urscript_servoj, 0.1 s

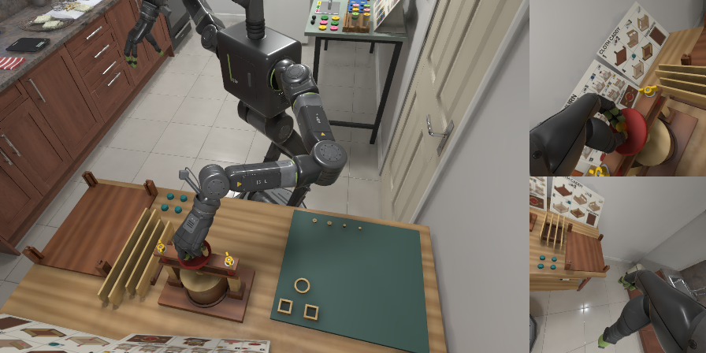R joints 40 114 -2 138 107 -73 44, 272 -318 437, 0 0 -100, 100 0 0, 96, tips 15 -12 123, 21 106 124, 4 106 125, -13 107 122, -28 104 102. L joints 74 60 -66 90 60 -69 37, 566 381 260, 0 1 -100, -99 -13 -1, 12, tips 16 -33 124, 24 -61 125, 6 -58 125, -10 -43 55, -22 -42 51. Torso joints 369. Base. Camera 696 861 1042, -42 -52 -74, -74 67 -4
servoj([0.7012, 1.9865, -0.0394, 2.4099, 1.8709, -1.2769, 0.7752]) # right
rq_move(0) # right
set_thumb([0.015, -0.012, 0.123]) # right
set_index([0.021, 0.106, 0.124]) # right
set_middle([0.004, 0.106, 0.125]) # right
set_ring([-0.013, 0.107, 0.122]) # right
set_little([-0.028, 0.104, 0.102]) # right
servoj([1.2875, 1.0491, -1.1542, 1.5626, 1.0386, -1.2048, 0.6416]) # left
rq_move(224) # left
set_thumb([0.016, -0.033, 0.124]) # left
set_index([0.024, -0.061, 0.125]) # left
set_middle([0.006, -0.058, 0.125]) # left
set_ring([-0.010, -0.043, 0.055]) # left
set_little([-0.022, -0.042, 0.051]) # left
set_torso([0.369])
set_base([0.000, 0.000, 0.0000])

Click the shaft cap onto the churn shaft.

servoj([0.6988, 1.9871, -0.0374, 2.4093, 1.8710, -1.2766, 0.7755]) # right
servoj([1.2863, 1.0484, -1.1552, 1.5610, 1.0405, -1.2060, 0.6406]) # left
rq_move(254) # left
set_thumb([0.017, -0.048, 0.119]) # left
set_index([0.022, -0.053, 0.122]) # left
set_middle([0.006, -0.051, 0.122]) # left
set_ring([-0.010, -0.044, 0.055]) # left
